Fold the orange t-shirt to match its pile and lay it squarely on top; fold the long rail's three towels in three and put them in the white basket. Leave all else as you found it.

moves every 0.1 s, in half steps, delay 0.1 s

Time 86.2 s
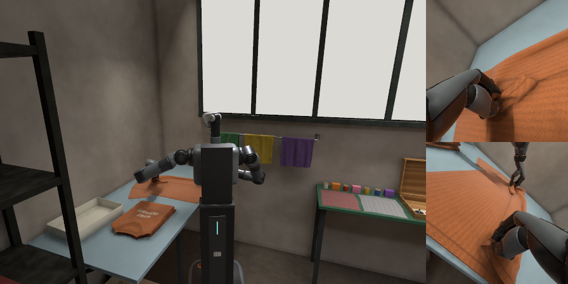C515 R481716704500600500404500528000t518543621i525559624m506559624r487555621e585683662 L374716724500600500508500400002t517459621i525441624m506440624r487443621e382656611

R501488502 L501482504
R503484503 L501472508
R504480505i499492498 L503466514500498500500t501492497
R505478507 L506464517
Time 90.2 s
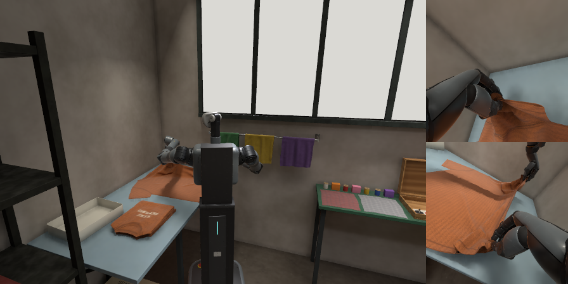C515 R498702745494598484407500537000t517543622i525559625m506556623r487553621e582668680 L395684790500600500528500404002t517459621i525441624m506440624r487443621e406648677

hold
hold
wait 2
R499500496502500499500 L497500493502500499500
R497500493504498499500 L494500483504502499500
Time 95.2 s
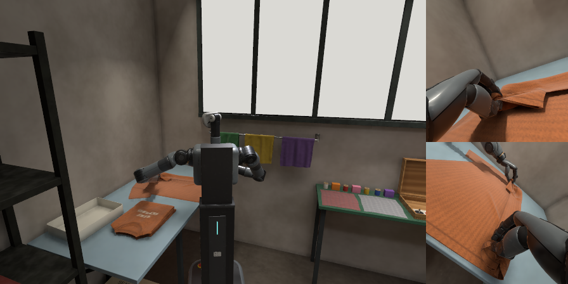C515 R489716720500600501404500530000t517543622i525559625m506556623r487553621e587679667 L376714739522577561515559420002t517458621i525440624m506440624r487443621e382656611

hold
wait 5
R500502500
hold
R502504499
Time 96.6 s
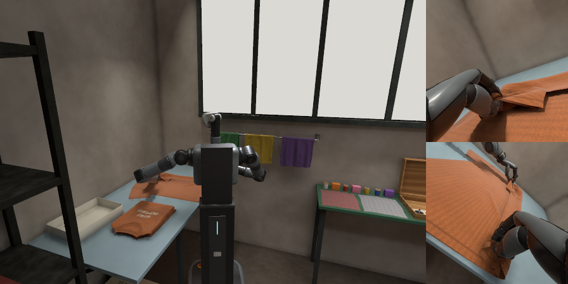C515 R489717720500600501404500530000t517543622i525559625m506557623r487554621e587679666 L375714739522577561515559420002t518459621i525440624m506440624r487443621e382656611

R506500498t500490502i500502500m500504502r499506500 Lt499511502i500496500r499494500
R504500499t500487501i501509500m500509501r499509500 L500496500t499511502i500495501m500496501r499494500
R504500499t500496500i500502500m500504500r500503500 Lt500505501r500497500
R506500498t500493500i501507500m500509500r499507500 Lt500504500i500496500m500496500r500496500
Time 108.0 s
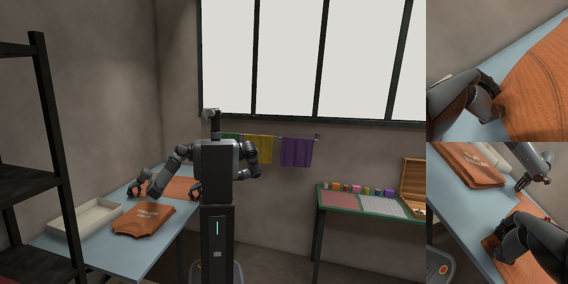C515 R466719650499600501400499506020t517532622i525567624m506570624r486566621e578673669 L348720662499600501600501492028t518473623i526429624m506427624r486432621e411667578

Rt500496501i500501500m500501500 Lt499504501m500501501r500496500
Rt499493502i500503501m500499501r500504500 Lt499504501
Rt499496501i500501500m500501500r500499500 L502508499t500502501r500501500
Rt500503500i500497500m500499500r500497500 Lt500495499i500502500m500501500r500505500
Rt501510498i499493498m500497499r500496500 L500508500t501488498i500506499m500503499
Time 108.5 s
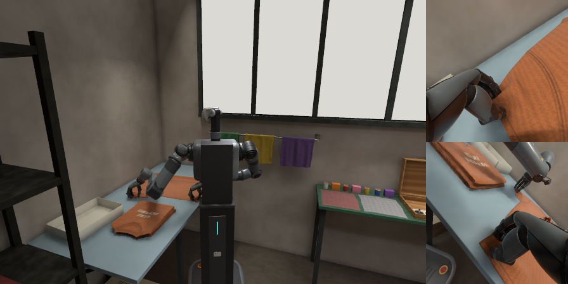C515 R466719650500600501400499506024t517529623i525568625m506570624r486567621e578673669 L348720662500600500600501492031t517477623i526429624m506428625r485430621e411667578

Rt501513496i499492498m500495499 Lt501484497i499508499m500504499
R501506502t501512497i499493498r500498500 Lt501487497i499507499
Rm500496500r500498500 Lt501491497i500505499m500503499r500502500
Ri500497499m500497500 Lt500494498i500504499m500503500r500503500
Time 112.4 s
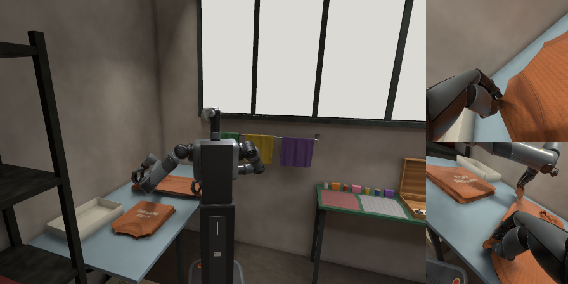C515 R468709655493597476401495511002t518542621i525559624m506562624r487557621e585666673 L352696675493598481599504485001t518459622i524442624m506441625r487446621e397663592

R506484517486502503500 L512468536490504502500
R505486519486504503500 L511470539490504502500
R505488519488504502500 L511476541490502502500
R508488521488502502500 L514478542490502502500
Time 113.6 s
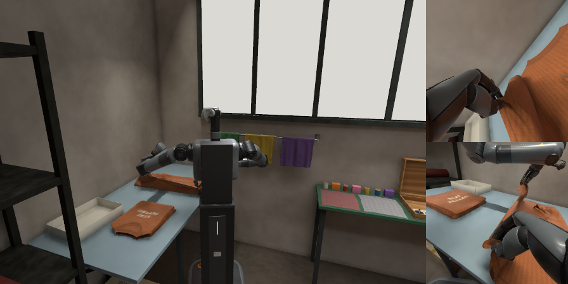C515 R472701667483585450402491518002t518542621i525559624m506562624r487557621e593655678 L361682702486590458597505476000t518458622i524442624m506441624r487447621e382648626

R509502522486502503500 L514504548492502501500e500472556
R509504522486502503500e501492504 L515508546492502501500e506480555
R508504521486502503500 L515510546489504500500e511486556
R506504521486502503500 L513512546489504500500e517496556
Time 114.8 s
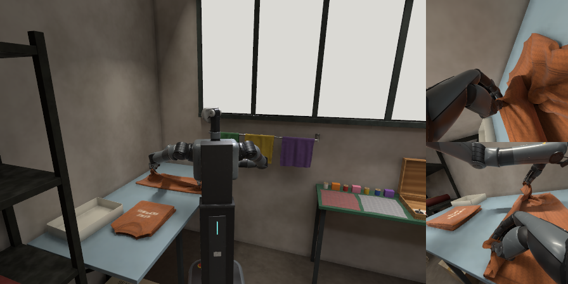C515 R477705680475564427404491525002t518542621i525559624m506562624r487557621e592658676 L369693730479575438595500469000t518458622i524442624m506441624r487447621e394644662

R504518511486500503500 L507540525490504502500
R504520509488500502500 L507542525490502502500
R503520507488502502500 L509544522492502501500
R503520507488502502500e489510498 L508542521492504501500
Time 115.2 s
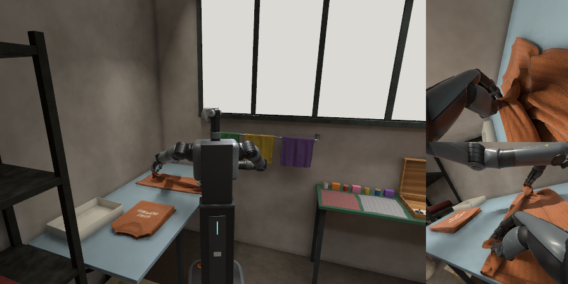C515 R477709682473556421404492527002t518542621i525559624m506562624r487557621e589662674 L371702736477570432594499467000t518458622i524442624m506441624r487447621e405647672

R502518506490500502500 L506538517492504501500
R501514504492500501500 L505532513494502502500
R501512504494502500500 L502528510496502501500
R501508502496500501500 L500518506498502501500
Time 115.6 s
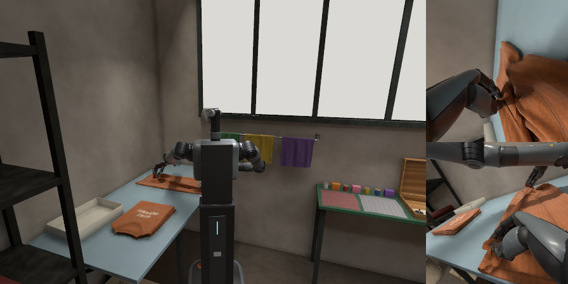C515 R478712683472549417404492529002t518542621i525559624m506562623r487557621e587664674 L372710739475565428594497465000t518458622i524442624m506441624r487447621e418649679

R500504500498500501500
L500500500
hold
hold
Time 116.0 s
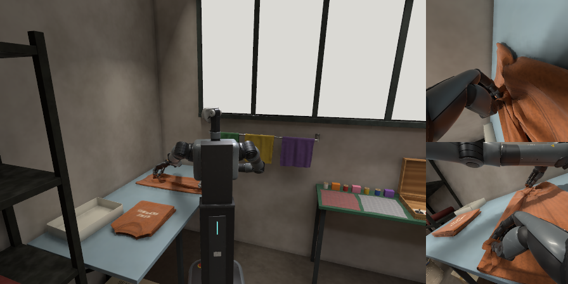C515 R478713684471547416405493529002t518542621i525559624m506562623r487557621e586665673 L373712740475564428594497465000t518458622i524442624m506441624r487447621e423650682

hold
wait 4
Rt501504499i500496499m500499500r500502500 Lt501493497i500506498m500502499r500498500
Rt500492502i500505501m500506501r499510501 Lt500505500i500495500m500494500r499489501
Rt499478503i502516501m500515501r498519501 Lt499521502i502483501m500485501r498481501
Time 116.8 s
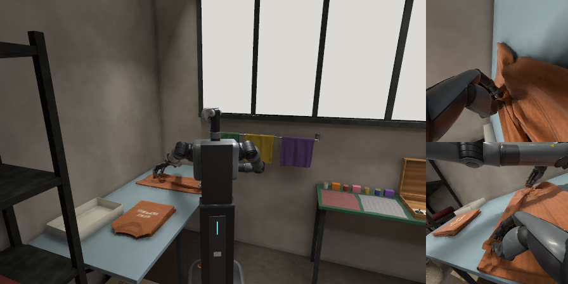C515 R478713684471547417405493529002t518542621i525559624m506562624r487557621e586665673 L372712740475564428594497465000t518459622i524442624m506441624r487446621e422650682

Rt499472503i502520501m500517501 Lt499527502i502478501m500482500r498478500
Rt499478501 Lm500484500
Rm500506500r499508499 Lr499490499
Lt500505500
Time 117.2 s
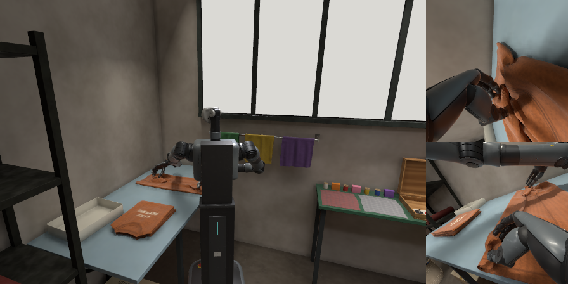C515 R478713684471547417405493529046t517516624i526578625m506579625r485575622e586665673 L372712740475564428594497465045t517484624i526421625m506422624r485423621e422650682

Ri500501500 Lm500499500r500498500
hold
hold
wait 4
R504496511 L504488505
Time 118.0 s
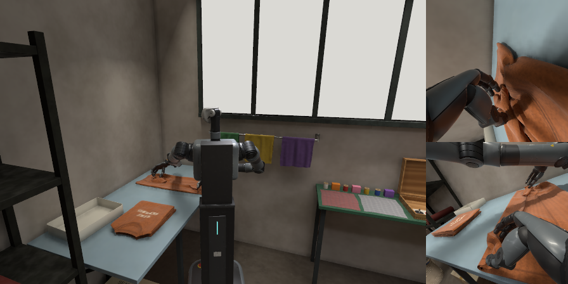C515 R478713684471547417405493529050t516513624i527580625m506580625r484580621e586665673 L372712740475564428594497465050t516487624i527420625m506420624r484420621e422650682

R509490522 L506474510
R512482532 L507460508
R514476535504500499500 L509454501503500497500
R510474531514502492500 L507458495512500493500
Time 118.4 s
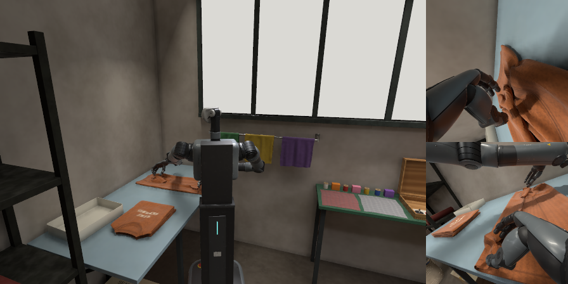C515 R480711688471547417405493529050t516513624i527580625m506580625r484580621e586664674 L374707742474564428593497464050t516487624i527420625m506420624r484420621e420648681

R505476519524502489500 L505466492522502491500
R502474516529504487500 L506468487526502490500e426490447
R503470518529504487500 L508466486527502487500
R502470521529504487500 L509464486527502487500
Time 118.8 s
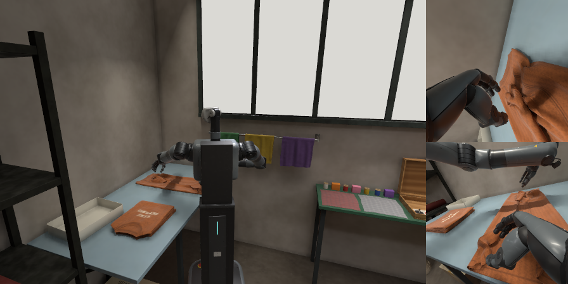C515 R481706694474562426405495530050t516513624i527580625m506580625r484580621e590657678 L375700741477576439593497462050t516487624i527420625m506420624r484420621e404646671

R500468523529504487500e516448524 L511464483525500488500
R500464522529502487500 L510464481525500488500
R500464522527504486500 L510466481525502488500
R500466522527506486500 L510468481524502489500
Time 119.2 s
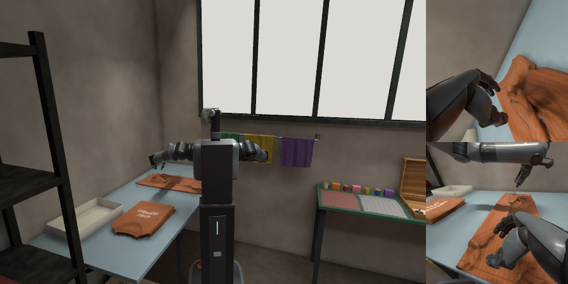C515 R482699700480581444405499532050t516513624i527580625m506580625r484580621e594644684 L378691737485590459592497460050t516487624i527420625m506420624r484420621e390644656

R499464524527508487500 L510468481522502490500
R495464526525510488500 L511470479521504492500
R493464526525512488500 L510470477519504493500
R489464528527514486500 L509470473516504492500
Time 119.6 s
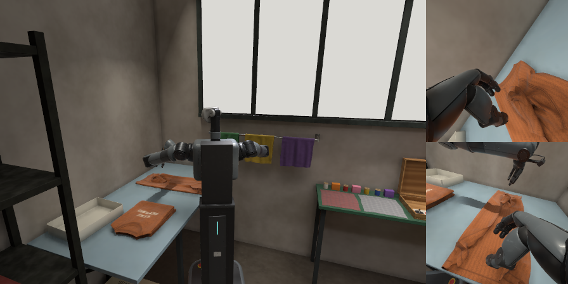C515 R481692705485591460407501538050t516513624i527580625m506580625r484580621e595637686 L380685734490596473590498457050t516487624i527420625m506420624r484420621e386643648

R485462529527514486500 L508470469516504492500
R484460530525512488500 L509472467517506494500e477480440
R484462530525512488500 L508474465517504494500e480476441
R484464530524512489500 L509476467514504492500
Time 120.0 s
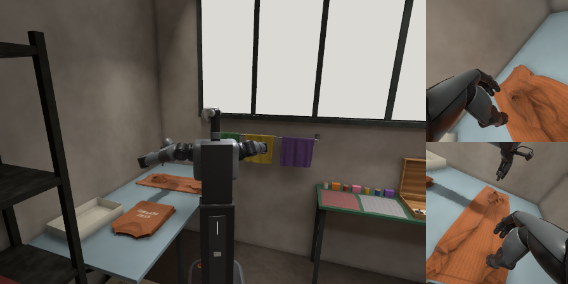C515 R479684713492598480412502548050t516513624i527580625m506580625r484580621e592632689 L382679728495599487589499454050t516487624i527420625m506420624r484420621e380640635

R483466528522512490500 L508478469512504493500
R485472523518510491500 L506482476511502496500
R489480517513506495500 L504486481507502497500
R495490508507504497500 L503492490504502499500
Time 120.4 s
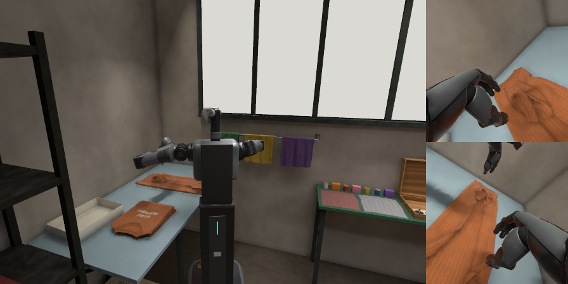C515 R475676719499600497417501556050t516513624i527580625m506580625r484580621e586629693 L384674722499600498587500451050t516487624i527420625m506420624r484420621e378637624

R499496503
hold
L500500500
hold
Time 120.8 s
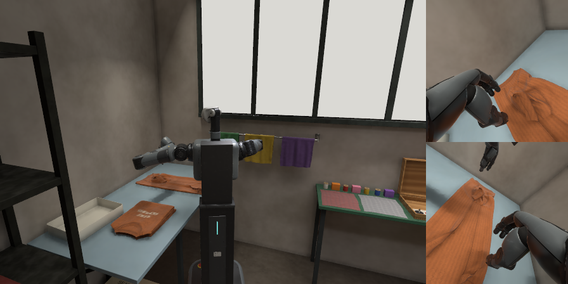C515 R475675720500600500418500557050t516513624i527580625m506580625r484580621e585628694 L385673721500600499587500450050t516487624i527420625m506420624r484420621e378637622

Re498530494
Re492572484
Re485588478
Re479588472
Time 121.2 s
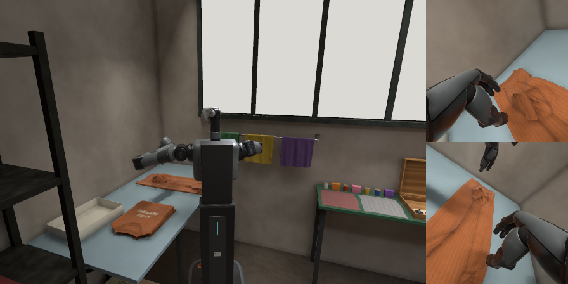C515 R475675720500600500418500557050t516513624i527580625m506580625r484580621e584636692 L384673720500600499587500451050t516487624i527420625m506420624r484420621e378637622

Re471586468
R497500499500498500500e463584465
Re457582461
Re451576457
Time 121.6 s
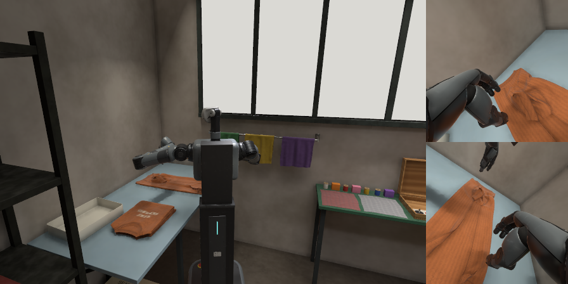C515 R475675720500600500418500557050t516513624i527580625m506580625r484580621e578655685 L384673720500600499587500451050t516487624i527420625m506420624r484420621e378637622

Re452562458
hold
Re489510494
hold
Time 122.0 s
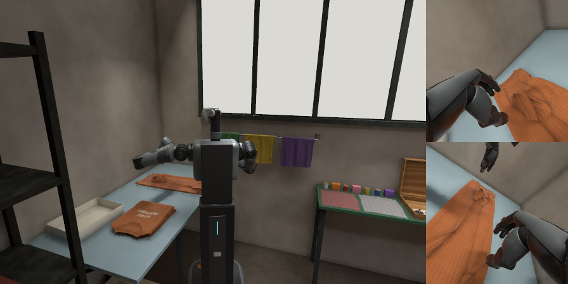C515 R474675720500600500417500556050t516513624i527580625m506580625r484580621e570667678 L384673720500600499587500451050t516487624i527420625m506420624r484420621e378637622

hold
hold
B503500503
B512500511
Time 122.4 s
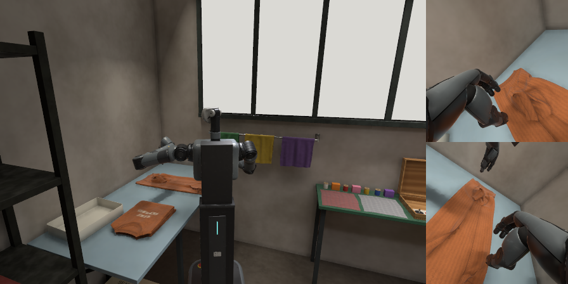C515 R475675721500600500417500556050t516513624i527580625m506580625r484580621e569668677 L384673720500600499587500451050t516487624i527420625m506420624r484420621e378637622

R501500502 B526501524
R498504507 L498504505 B540501537
L495508508 B550502545
R496504506 L496506506 B556503551
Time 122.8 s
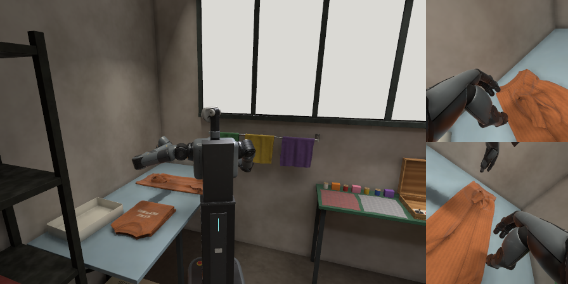C515 R466675728499600500414499551050t516513624i527580625m506580625r484580621e563668692 L376672721499600500590500457050t516487624i527420625m506420624r484420621e376637624

B558503554
B556503550
B550502544
B541501536
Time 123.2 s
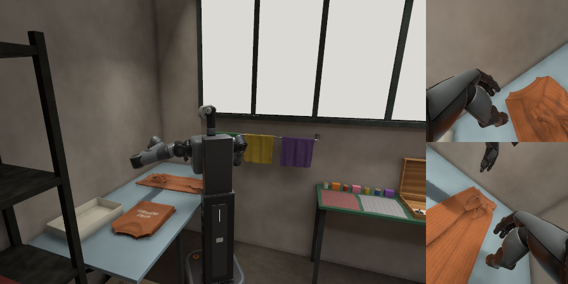C515 R443675746500600500407500536050t516513624i527580625m506580625r484580621e545668725 L355673725500600499596500472050t516487624i527420625m506420624r484420621e371637628

B529501525
B516500514
R504496494 L505496496
hold
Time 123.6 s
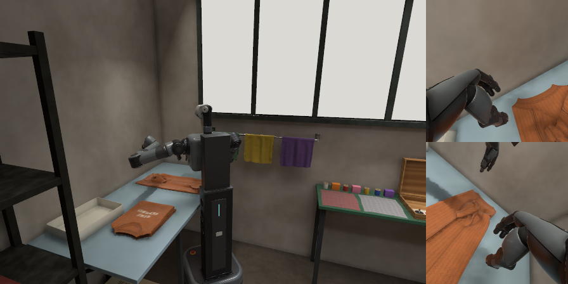C515 R429676754500600499404500528050t516513624i527580625m506580625r484580621e533668742 L344673726500600499598500480050t516487624i527420625m506420624r484420621e368637630

hold
R501500502
hold
L498500501
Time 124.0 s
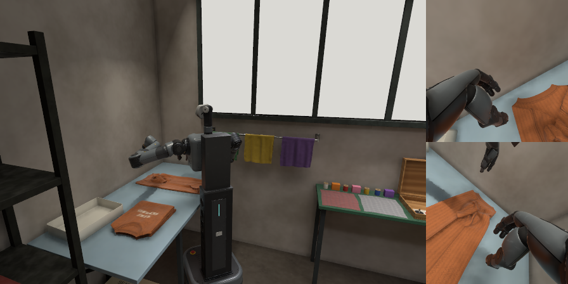C515 R431675754500600500404500528050t516513624i527580625m506580625r484580621e534668742 L345673726500600499598500479050t516487624i527420625m506420624r484420621e368637631

hold
hold
hold
hold
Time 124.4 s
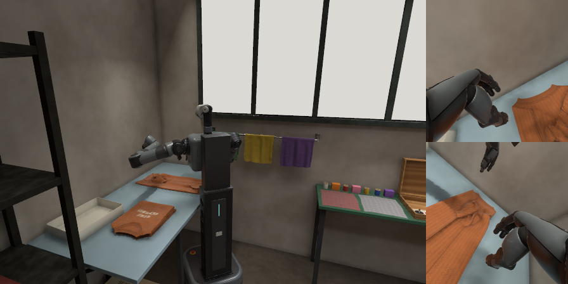C515 R431675754500600500404500528050t516513624i527580625m506580625r484580621e534668742 L345673726500600499598500480050t516487624i527420625m506420624r484420621e368637630

R501500502 L501500502
R503500501 L501500504 B500500501
R505500502500502500500 L504500505 B500500503
R505500502 L504498505500502500500 B500500506
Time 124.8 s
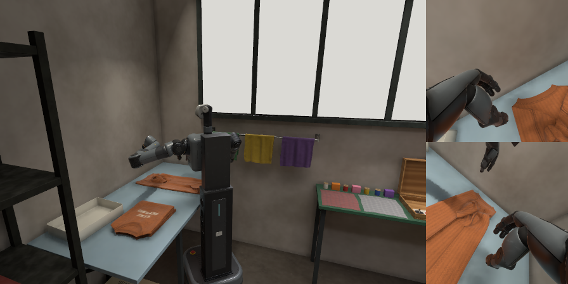C515 R430675754500600500404500528050t516513624i527580625m506580625r484580621e534668742 L345673726500600499598500480050t516487624i527420625m506420624r484420621e368637631

R505500502 L505500507 B500500508
R505500502500502500500 L504500509500502500500 B500500509
R508500505 L505500513500502500500 B500500510
R512500508500504500500 L508500516500504500500 B500500512
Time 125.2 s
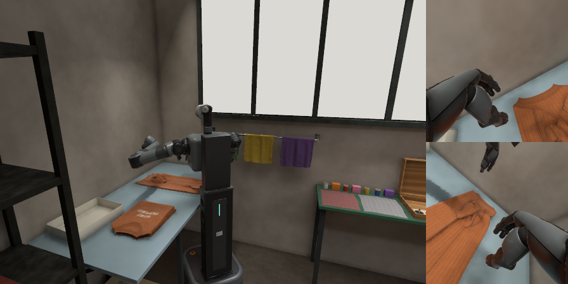C515 R430675753500600500404500528050t516513624i527580625m506580625r484580621e533668742 L344673725500600499598500480050t516487624i527420625m506420624r484420621e368637630

R514500509500504500500 L512500519500504500500 B500500513
R516500509500504500500 L511498524500504500500 B500500514
R517500511500504500500 L512500525500504500500 B500500516
R520500512500506500500 L515500528500506500500 B500500517
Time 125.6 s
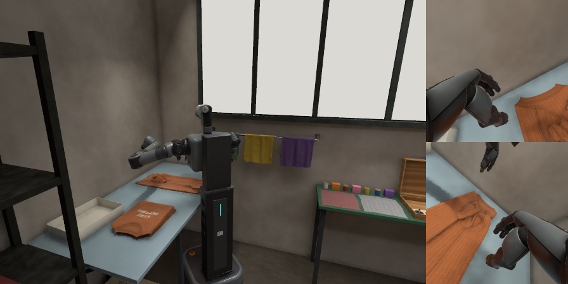C515 R429675752500600500404500527050t516513624i527580625m506580625r484580621e532669744 L343673723500600499598500482050t516487624i527420625m506420624r484420621e368638629

R522500513500506500500 L516500530502506499500 B500500518
R524500517500506500500 L517500532502506499500 B500500519
R525500516500506500500 L518498536500508500500 B500500521
R525500516499508498500 L519498540500508500500 B500500521
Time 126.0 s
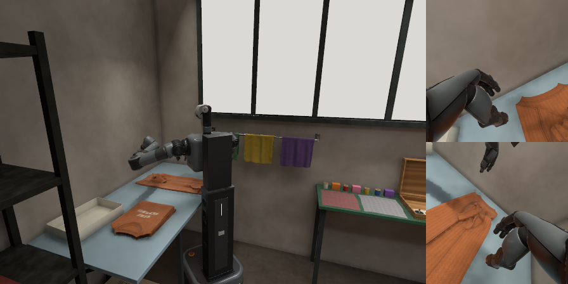C515 R428675752499600500403499526050t516513624i527580625m506580625r484580621e531669745 L343673722500600499598500483050t516487624i527420625m506420624r484420621e369640627

R529500519499508498500 L520500542500508500500 B500500521
R529498521500508500500 L521500543500508500500 B500500522
R529500521500508500500 L521500543501508502500 B500500523
R531500518500510500500 L522500545500508500500 B500500524
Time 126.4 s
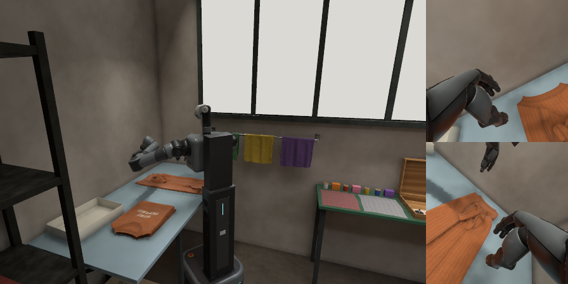C515 R427675752500600499403500525050t516513624i527580625m506580625r484580621e530670747 L342673721500600499599500483050t516487624i527420625m506420624r484420621e369642627

R531500518500510500500 L522500547502508499500 B500500524
R532500522502508499500 L522498547502510499500 B500500524
R534500521502508499500 L523500549500510500500 B500500524
R534500521500510500500 L526500550500510500500e496502540 B500500524
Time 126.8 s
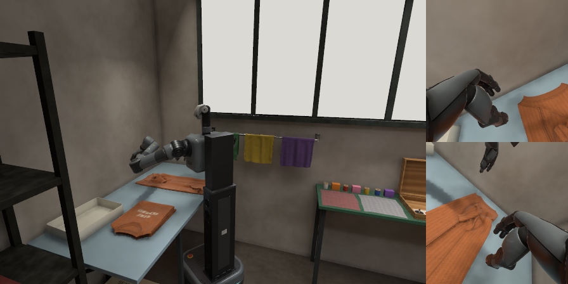C515 R426675751499600500403499524050t516513624i527580625m506580625r484580621e529671749 L342673720500600499599500484050t516487624i527420625m506420624r484420621e371645627

R535500523499510498500 L523498549500510500500 B500500523
R535500523499510498500 L524498551500510500500 B500500524
R532500522500510500500 L523500549503508501500 B500500524
R531500520500508500500 L522500547503508501500 B500500523
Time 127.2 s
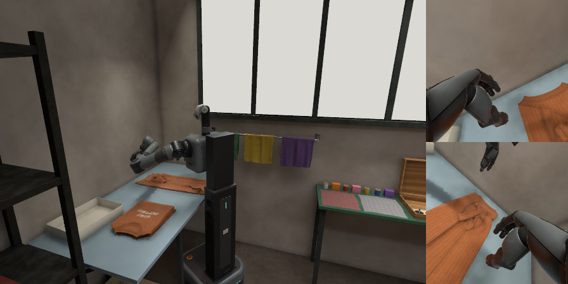C515 R427675751500600500403500525050t516513624i527580625m506580625r484580621e528672751 L342673720500600498599499483050t516487624i527420625m506420624r484420621e372646628

R531500520500508500500 L523500549500510500500 B500500522
R532500522500510500500 L525500548500510500500 B500500521
R532500522500510500500 L522500547500510500500 B500500520
R531500520500508500500 L521498543500508500500 B500500520
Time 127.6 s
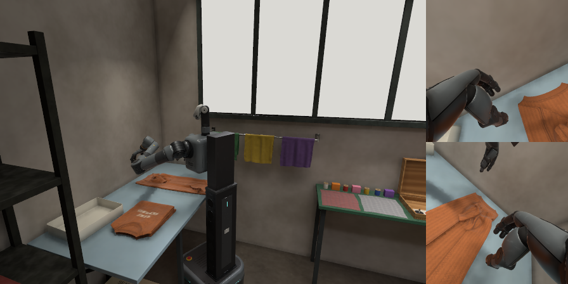C515 R426675751499600500403499525050t516513624i527580625m506580625r484580621e528672752 L342673720500600499599500483050t516487624i527420625m506420624r484420621e374647628

R528500517500508500500 L520498542500508500500e500496532 B500500519
R525500516499508498500 L519500540502508499500e500494528 B500500518
R525500516499506498500 L517500539502508499500 B500500516
R525500516500506500500 L518500536500506500500 B500500515
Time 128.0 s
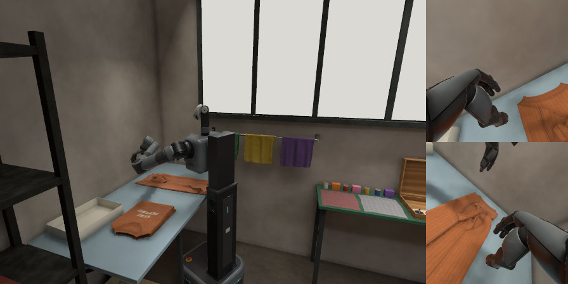C515 R427675751500600499403500525050t516513624i527580625m506580625r484580621e529672753 L342673721500600499599500483050t516487624i527420625m506420624r484420621e375646629

R525500516500508500500 L517500534501506502500 B500500514
R521498516502506499500 L517500532501506502500 B500500512
R518500513502504499500 L513500529500506500500 B500500511
R517500511500506500500 L512500525500506500500 B500500510
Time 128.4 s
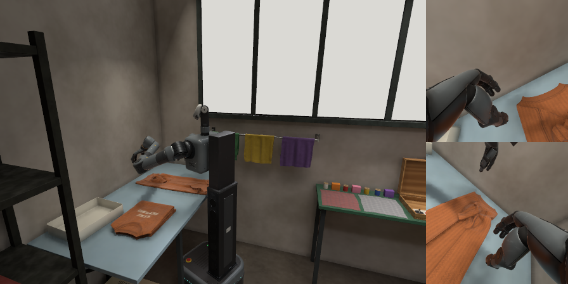C515 R428675752500600500403500526050t516513624i527580625m506580625r484580621e530672753 L343673722500600499598500482050t516487624i527420625m506420624r484420621e376646630

R516500509 L511500524 B500500508
R514500509500504500500 L510498520500504500500 B500500506
R512500508 L509498518 B500500504
R508500505500502500500 L508500514502502499500 B500500503
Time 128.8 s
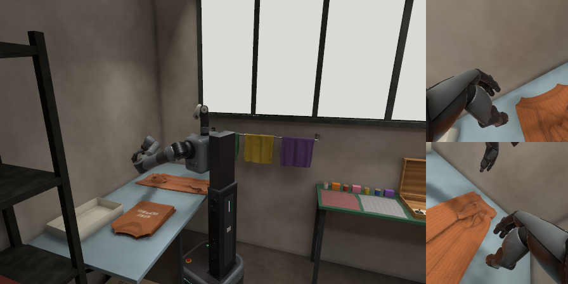C515 R429675753500600500404500527050t516513624i527580625m506580625r484580621e531671753 L343673723500600499598500481050t516487624i527420625m506420624r484420621e377646631

R508500503500502500500 L505500509502502499500
R506500504 L502500506500502500500
R503500503 L502500506
R503500501500502500500 L504500505
